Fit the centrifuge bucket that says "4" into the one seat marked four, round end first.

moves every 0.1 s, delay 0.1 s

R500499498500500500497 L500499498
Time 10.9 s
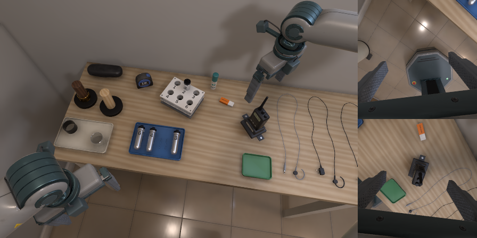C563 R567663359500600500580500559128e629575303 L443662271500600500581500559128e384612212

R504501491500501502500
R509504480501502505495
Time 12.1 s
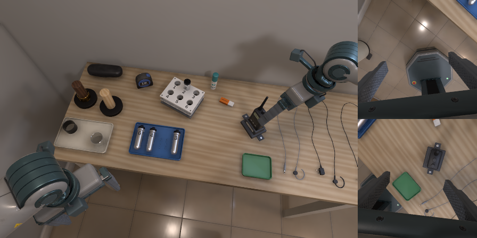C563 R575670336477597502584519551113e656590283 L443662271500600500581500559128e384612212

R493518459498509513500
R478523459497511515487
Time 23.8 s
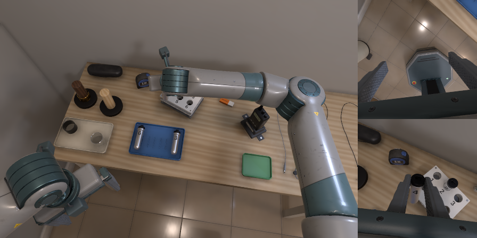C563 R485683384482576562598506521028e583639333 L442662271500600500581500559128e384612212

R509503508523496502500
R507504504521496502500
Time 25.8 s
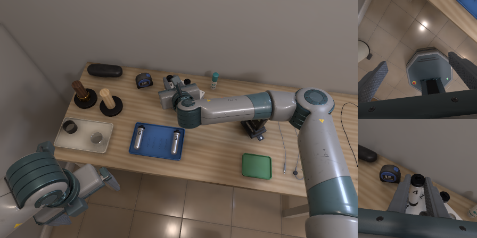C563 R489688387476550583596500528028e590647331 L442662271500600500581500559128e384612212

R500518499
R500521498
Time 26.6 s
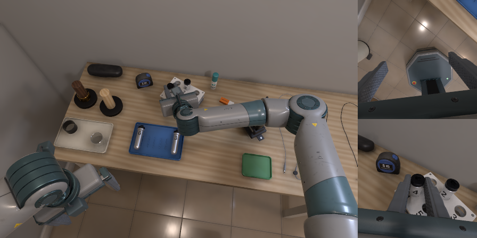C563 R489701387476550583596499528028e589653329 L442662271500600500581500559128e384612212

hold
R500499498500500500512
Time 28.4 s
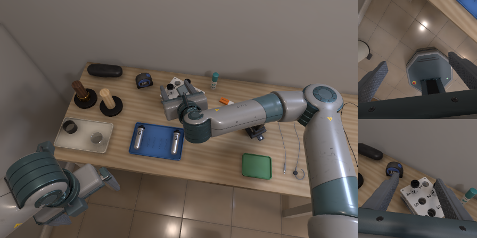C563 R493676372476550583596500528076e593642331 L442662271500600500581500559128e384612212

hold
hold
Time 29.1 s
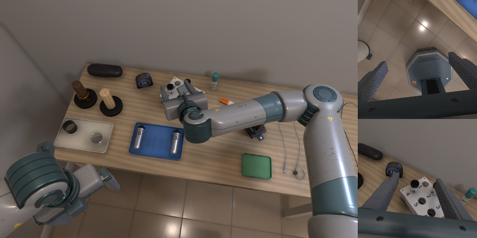C563 R493676372476550583596500528076e593642331 L442662271500600500581500559128e384612212

done
